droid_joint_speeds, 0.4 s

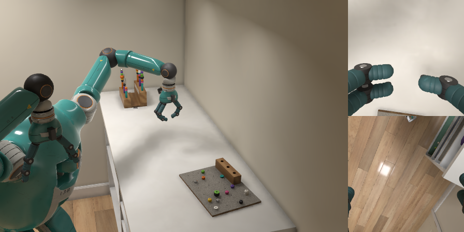R joints 170 100 -91 121 140 -115 4, 279 -285 1166, -1 0 -100, 47 88 0, 126, tips 0 -75 146, 12 74 147, -12 74 147. L joints 85 124 -63 109 -68 84 59, 367 508 960, 0 1 -100, 66 75 0, 27, tips 0 22 129, 12 -22 131, -12 -22 131. Torso joints 394. Base. Camera 887 -1091 1772, -27 86 -43, 95 30 0

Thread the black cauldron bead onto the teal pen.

[0.00, 0.00, 0.00, 0.00, -0.01, 0.00, -0.01, 0.00, 0.000, 0.000, 0.000, 0.000, 0.000, 0.000, 0.000, 0.000, 0.000, 0.00, -0.01, 0.00, 0.00, 0.00, 0.00, 0.01, 0.78, 0.000, 0.000, 0.000, 0.000, 0.000, 0.000, 0.000, 0.000, 0.000, 0.000, 0.027, -0.032, 0.000]
